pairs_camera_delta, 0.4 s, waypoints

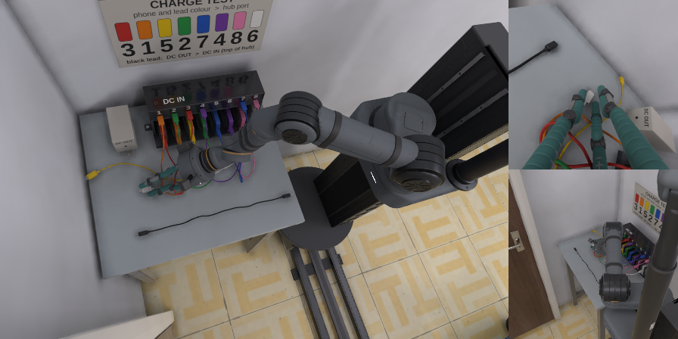R -307 49 947, -88 35 32, -41 -22 -89, 28. Base. Camera 960, 17 -38 -91

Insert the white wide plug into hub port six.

position x=+0 y=+4 z=+7 rotation rx=+0.0 ry=+0.1 rz=-0.1 grip=-28 | base forward=+0 left=+0 turn_left=+0.0
